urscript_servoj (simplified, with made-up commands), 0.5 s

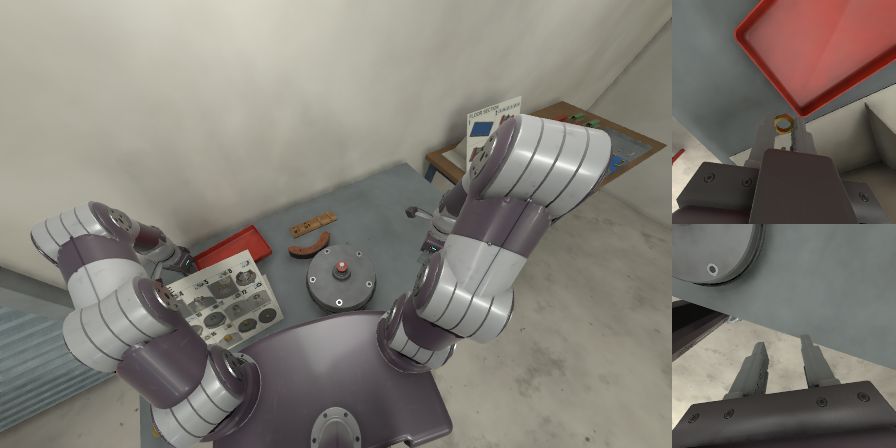R joints 40 4 19 129 0 28 95, 262 -360 245, 0 -1 -100, 71 -71 0, 42. L joints 28 42 26 81 0 31 -51, 449 393 110, 1 1 -100, -40 -91 -1, 23. Torso joints 837. Base. Camera 14 -17 844, 57 -15 -81, -25 -97 0
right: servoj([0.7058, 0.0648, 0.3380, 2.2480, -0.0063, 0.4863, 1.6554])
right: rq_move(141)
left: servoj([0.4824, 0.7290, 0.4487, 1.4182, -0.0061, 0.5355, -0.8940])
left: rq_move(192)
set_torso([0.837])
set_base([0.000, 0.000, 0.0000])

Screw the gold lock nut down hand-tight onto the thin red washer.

right: servoj([0.7072, 0.0647, 0.3379, 2.2480, -0.0036, 0.4866, 1.6517])
left: servoj([0.2049, 0.6471, 0.4157, 1.4450, 0.0061, 0.6294, -0.5965])
left: rq_move(230)
set_base([0.000, 0.000, -0.0002])
